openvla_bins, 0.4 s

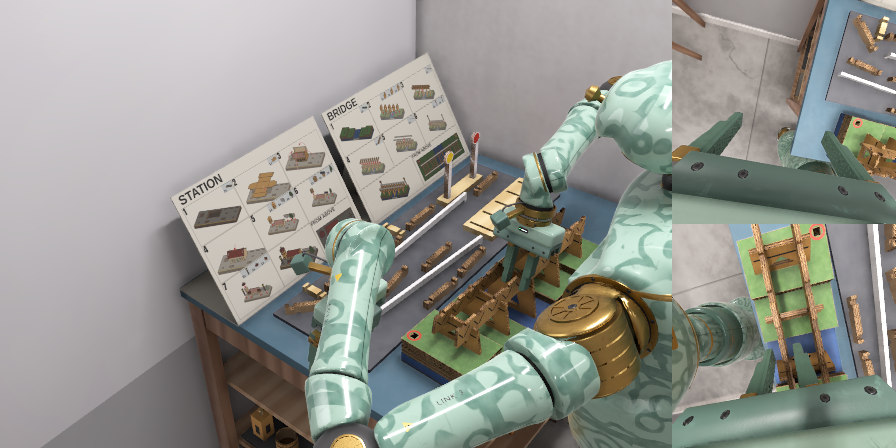R 325 100 1386, -14 89 43, -73 -38 57, 26. L 10 184 1164, -10 72 69, 66 -47 59, 110. Base. Camera 1037, -5 -81 -59

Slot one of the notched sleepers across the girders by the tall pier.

107 96 123 136 132 121 60 128 128 128 128 128 128 255 128 128 128
